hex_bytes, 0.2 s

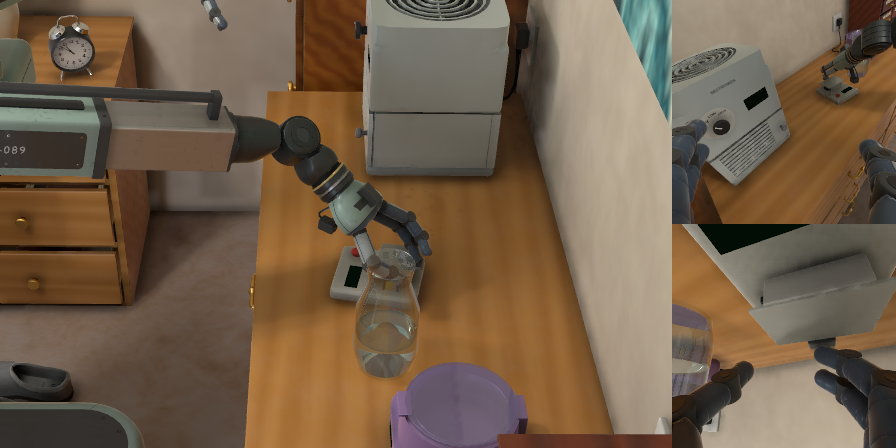R 126 1061 1249, 69 64 -34, 44 0 90, 52, tips 0 -35 145, 12 34 147, -12 35 147. L -125 863 1696, 74 41 -53, -66 27 -70, 126, tips 0 75 145, 12 -74 147, -12 -74 147. Camera 1956, 1 62 78, 100 -2 0

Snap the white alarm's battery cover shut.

83580282D80080080095E8008008008008008008008008008018027FA800800800000800800800800800800800800800
